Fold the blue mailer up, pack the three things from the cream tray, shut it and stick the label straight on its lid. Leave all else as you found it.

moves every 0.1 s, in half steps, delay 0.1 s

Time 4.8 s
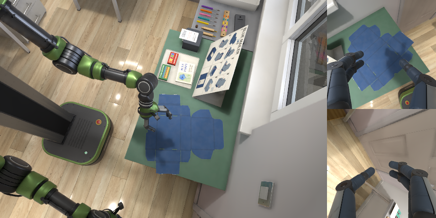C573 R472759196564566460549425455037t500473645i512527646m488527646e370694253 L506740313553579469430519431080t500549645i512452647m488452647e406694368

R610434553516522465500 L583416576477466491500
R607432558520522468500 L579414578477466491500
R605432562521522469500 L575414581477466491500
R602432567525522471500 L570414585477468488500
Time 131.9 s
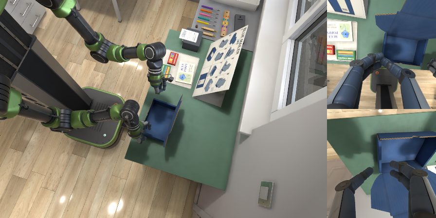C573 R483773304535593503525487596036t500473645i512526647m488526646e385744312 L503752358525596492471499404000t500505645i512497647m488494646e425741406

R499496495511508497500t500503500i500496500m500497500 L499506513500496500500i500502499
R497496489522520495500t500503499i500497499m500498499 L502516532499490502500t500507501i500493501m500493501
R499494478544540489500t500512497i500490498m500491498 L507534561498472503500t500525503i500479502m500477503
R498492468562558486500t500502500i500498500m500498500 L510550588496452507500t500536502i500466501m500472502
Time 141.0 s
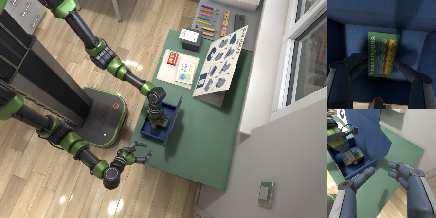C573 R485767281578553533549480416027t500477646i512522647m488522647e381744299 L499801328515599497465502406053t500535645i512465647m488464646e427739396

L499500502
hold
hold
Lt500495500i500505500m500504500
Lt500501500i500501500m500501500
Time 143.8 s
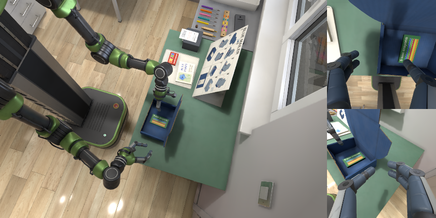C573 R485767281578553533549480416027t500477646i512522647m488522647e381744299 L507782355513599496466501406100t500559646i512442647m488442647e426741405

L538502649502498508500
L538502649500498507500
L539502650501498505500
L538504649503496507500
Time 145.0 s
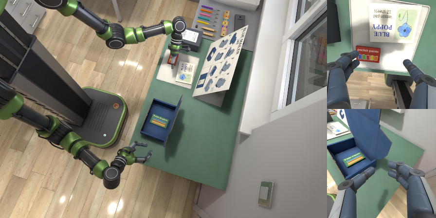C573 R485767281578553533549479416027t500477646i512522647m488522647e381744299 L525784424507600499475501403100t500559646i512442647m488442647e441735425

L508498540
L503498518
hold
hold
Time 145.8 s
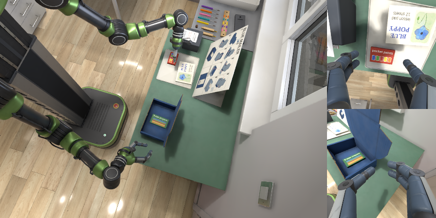C573 R485767281578553533549479416027t500477646i512522647m488522647e381744299 L527785433507600501477502403100t500559646i512442647m488442647e444733428

L474572505498508511500t500496500i500503500m500504500
L474578505498508511500t500495500i500504500m500505500
L476574504499506509500
L485556502t500498500i500501500m500501500
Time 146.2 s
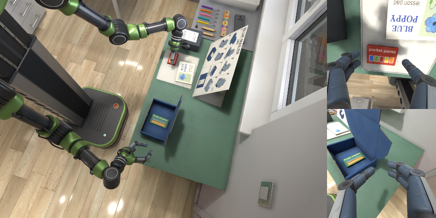C573 R485767281578553533549479416027t500477646i512522647m488522647e381744299 L523797434501600500473500404092t500555646i512445647m488446647e444732429

L490538501t500495500i500504500m500504500
L494522499t500498500i500501500m500501500
L497510498t500495500i500504500m500505500
L498506496t500502500i500500499m500499500
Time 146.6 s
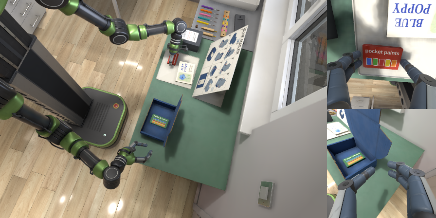C573 R485767281578553533549479416027t500477646i512522647m488522647e381744299 L522802434500600500472500404087t500552646i512447647m488448647e445732429

L498504496i500500499
L498504496t500503500i500499500
L497504498
L497504498
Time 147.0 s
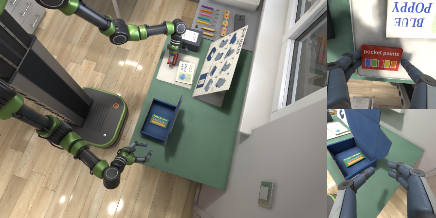C573 R485767281578553533549479416027t500477646i512522647m488522647e381744299 L522803434500600500472500404090t500554646i512447646m488447647e445732429

hold
hold
Lt500496500i500504500m500504500
Lt500490500i500510500m500505500
Lt500495500i500505500m500505500
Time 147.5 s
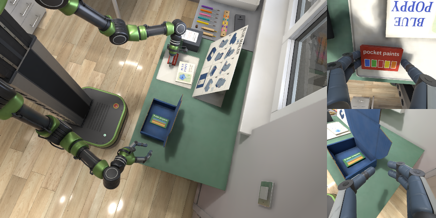C573 R485767281578553533549479416027t500477646i512522647m488522647e381744299 L522803434500600500472500404087t500552646i512448646m488448646e444732429

Lt500501500i500501500m500505500
Lt500497500i500503500m500504500
Lt500492500i500506500m500506500
Lt500487500i500509501m500507501
Lm500508501
Li500510501m500509501
Li500511500m500510500
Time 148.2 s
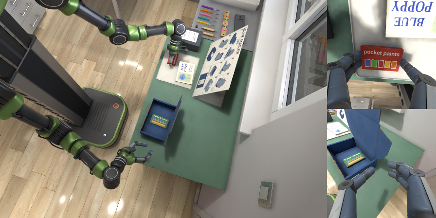C573 R485767281578553533549479416027t500477646i512522647m488522647e381744299 L522803434500600500472500404082t500549646i512450647m488450647e444732429

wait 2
L498498499
L498488499
L498474499
L499446502499500497500
L497424501500498496500
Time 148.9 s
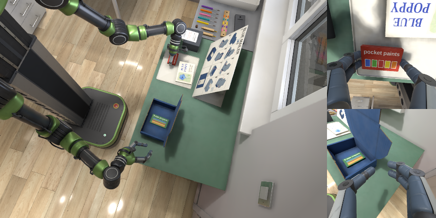C573 R485767281578553533549479416027t500477646i512522647m488522647e381744299 L522800434500600500472500404082t500549646i512450647m488450647e444733429

L497410501500492488500
L496410500501486482500
L496432500500486484500
L496454500
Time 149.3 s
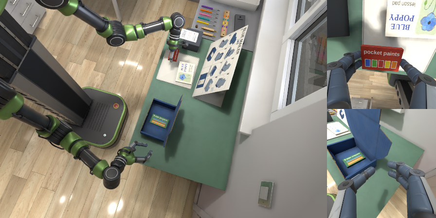C573 R485767281578553533549479416027t500477646i512522647m488522647e381744299 L522787434508600501478503403082t500549646i512450647m488450647e438736428

L498478499500496496500
hold
hold
hold
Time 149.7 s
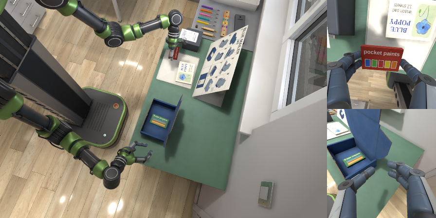C573 R485767281578553533549480416027t500477646i512522647m488522647e381744299 L522785434509600501479503402082t500549646i512450647m488450647e437736427

hold
L493496484
L489496465499502497500
L482496430
L475496398499506497500
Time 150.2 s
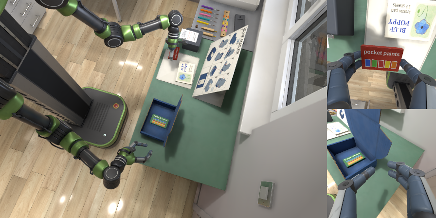C573 R485767281578553533549479416027t500477646i512522647m488522647e381744299 L522784432510600501479503402082t500549646i512450647m488450647e437737427

L470494372499506497500
L467494358498508496500
L466494353497508498500
L464494352497508498500
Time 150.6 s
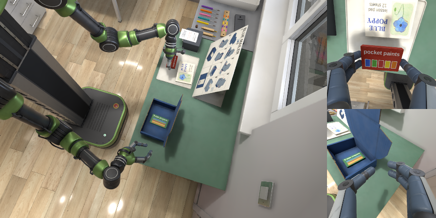C573 R485767281578553533549479416027t500477646i512522647m488522647e381744299 L518784415511599501476503403082t500549646i512450647m488450647e431740421

L464494352497508498500
L464494352498508496500
L465494350498508496500
L465494350498508496500
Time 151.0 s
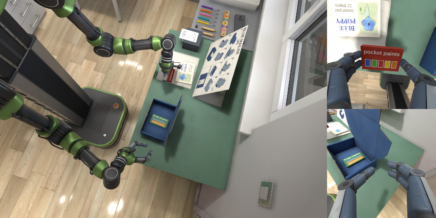C573 R485767281578553533549479416027t500477646i512522647m488522647e381744299 L513783391512599499472503404082t500549646i512450647m488450647e426741415

L462494351497508498500
L462494351497508498500
L464494352497506498500
L465494350497506498500
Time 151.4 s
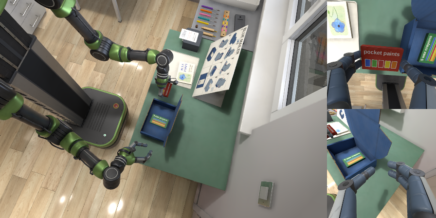C573 R485767281578553533549480416027t500477646i512522647m488522647e381744299 L507783365514599498468503405082t500549646i512450647m488450647e424742408

L465496350497504498500
L466500353497504498500
L469512366
L474528386
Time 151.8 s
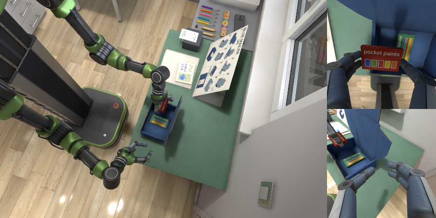C573 R485767281578553533549480416027t500477646i512522647m488522647e381744299 L502782341515599497466502406082t500549646i512450647m488450647e425740400

L482548419
L488562451
L495566478
L498560492
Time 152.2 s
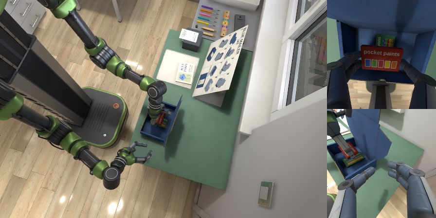C573 R485767281578553533549480415027t500477646i512522647m488522647e381744299 L499790328515599496465502406082t500549646i512450647m488450647e426739396

L498546499
L497534501
L499520502
L499512502
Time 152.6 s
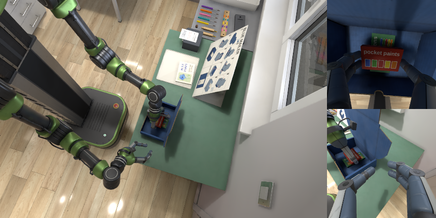C573 R485767281578553533549480416027t500477646i512522647m488522647e381744299 L499797328515599496465501406082t500549646i512450647m488450647e426739396

hold
hold
hold
hold
hold
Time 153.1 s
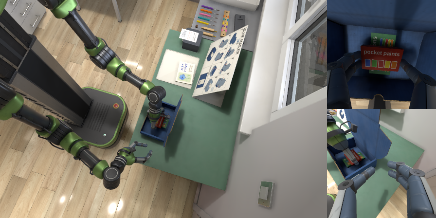C573 R485767281578553533549480416027t500477646i512522647m488522647e381744299 L499799328515599496465501406082t500549646i512450647m488450647e426739396

L498498503
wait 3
Lt500492500i500507500m500507500
Lt500497500i500502500m500502500
Lt500501500i500499500m500499500
Lt500502500i500498500m500498500
Lt500503500i500497500m500497500
Lt500504500i500496500m500496500
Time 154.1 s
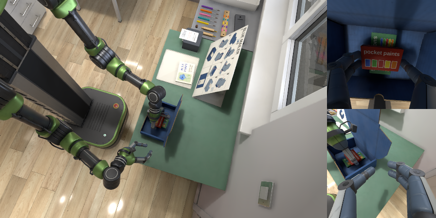C573 R485767281578553533549480416027t500477646i512522647m488522647e381744299 L499799328515599496465501406086t500551645i512448647m488448647e426739396

Li500497500m500497500
Lt500503500i500499500m500499500
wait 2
L499498502
L499494502
L499486502
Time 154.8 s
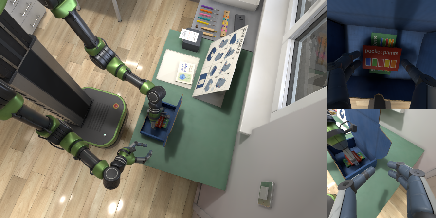C573 R485767281578553533549480416027t500477646i512522647m488522647e381744299 L499799328515599496465501406092t500555645i512446647m488446647e426739396

L499466502
L498444503t500504500i500496500m500496500
L502424513t500513500i500488500m500488500
L504414528500498500500i500488500m500488500
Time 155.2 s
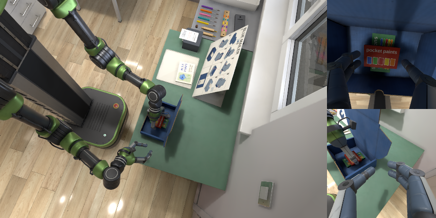C573 R485767281578553533549480416027t500477646i512522647m488522647e381744299 L499793328515599496465501406096t500557646i512444647m488444647e426739397

L512428561499492502500
L519448591499482502500
L525470621498464503500
L529486637497446505500
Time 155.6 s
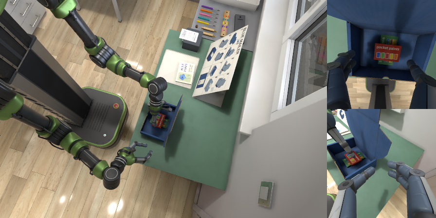C573 R485767281578553533549480416027t500477646i512522647m488522647e381744299 L502783337515599496470501405117t500568645i512434647m488434647e424741401

L531492645497430505500
L533496649496422507500
L532496651496418507500
L535498650496418507500
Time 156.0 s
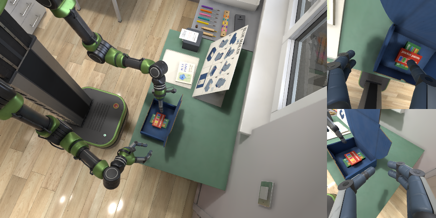C573 R485767281578553533549480416027t500477646i512522647m488522647e381744299 L506781356513599498500498400118t500568645i512433647m488434647e420743407

L543498645496418507500
L554500638496418507500
L572502628497418505500
L587504619497416505500
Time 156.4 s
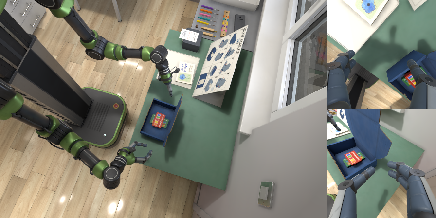C573 R485767281578553533549480416027t500477646i512522647m488522647e381744299 L514781382508600500548496413118t500568645i512433647m488434647e418743413

L600506612499416506500
L607508609496416507500
L608506608497418505500
L605506601497422505500
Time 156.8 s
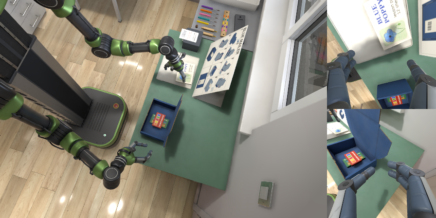C573 R485767281578553533549480416027t500477646i512522647m488522647e381744299 L529783399504600501582498443118t500568645i512433647m488434647e429740415

L591504588498432503500
L572502570498446503500
L546500544499466502500
L523498523500482500500
